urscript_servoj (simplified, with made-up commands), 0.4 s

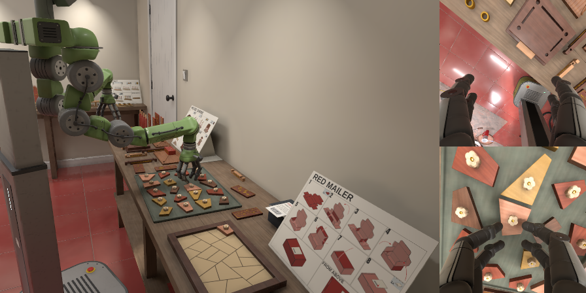R joints 14 -18 73 42 139 120 -54, 484 -300 55, 0 0 -100, -100 2 0, 31, tips 18 -24 147, 18 23 146, -18 23 146, -18 -23 146. L joints 35 -2 83 32 61 -149 136, 459 462 206, 0 0 -100, 34 -94 0, 126, tips 18 74 147, 18 -74 147, -18 -74 147, -18 74 147. Torso joints 746. Base. Camera -355 -1323 640, 68 67 -30, 71 -70 4
right: servoj([0.2507, -0.3068, 1.2718, 0.7278, 2.4344, 2.0867, -0.9435])
right: rq_move(191)
right: set_thumb([0.018, -0.024, 0.147])
right: set_index([0.018, 0.023, 0.146])
right: set_middle([-0.018, 0.023, 0.146])
right: set_ring([-0.018, -0.023, 0.146])
left: servoj([0.6107, -0.0318, 1.4422, 0.5620, 1.0646, -2.6023, 2.3698])
left: rq_move(0)
left: set_thumb([0.018, 0.074, 0.147])
left: set_index([0.018, -0.074, 0.147])
left: set_middle([-0.018, -0.074, 0.147])
left: set_ring([-0.018, 0.074, 0.147])
set_torso([0.746])
set_base([0.000, 0.000, 0.0000])

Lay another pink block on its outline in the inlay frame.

right: servoj([0.2547, -0.2946, 1.2181, 0.7319, 2.4656, 2.0300, -0.9163])
right: rq_move(197)
right: set_thumb([0.018, -0.021, 0.147])
right: set_index([0.018, 0.021, 0.146])
right: set_middle([-0.018, 0.021, 0.146])
right: set_ring([-0.018, -0.021, 0.146])
